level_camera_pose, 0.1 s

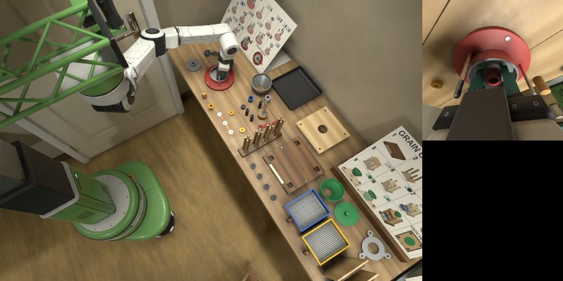R -6 1170 826, -21 98 0, -1 0 -100, 41. Base. Camera 1203, -4 93 37, 100 4 0
R499792457479598500499500400041 B500500500

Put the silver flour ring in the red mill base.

R499792457479598500499500400052
